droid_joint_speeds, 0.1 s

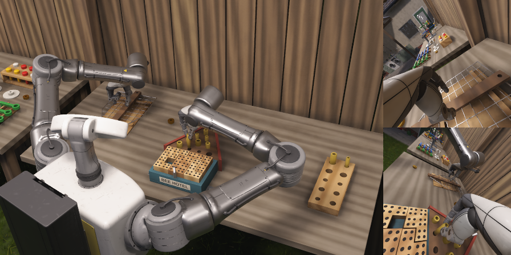R joints 86 44 -64 118 84 -60 23, 552 66 120, 0 2 -100, 31 95 2, 0, tips 17 39 134, 18 62 135, 7 49 68, -11 46 60. L joints 94 74 -98 101 86 -106 151, 614 483 70, 0 0 -100, 33 -94 0, 25, tips 14 -22 134, 17 -79 136, 6 -47 80, -11 -44 71. Torso joints 581. Base. Camera -511 -834 1188, 62 51 -60, 61 -79 -4

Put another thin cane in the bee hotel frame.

[-0.02, 0.00, -0.01, 0.00, -0.02, 0.01, 0.00, 1.00, 0.000, 0.000, 0.000, 0.000, 0.000, 0.000, 0.000, 0.000, 0.000, 0.000, 0.000, 0.000, 0.00, 0.00, 0.00, 0.00, 0.00, 0.00, 0.00, 0.75, 0.000, 0.000, 0.000, 0.000, 0.000, 0.000, 0.000, 0.000, 0.000, 0.000, 0.000, 0.000, 0.000, 0.000, 0.000, 0.00]
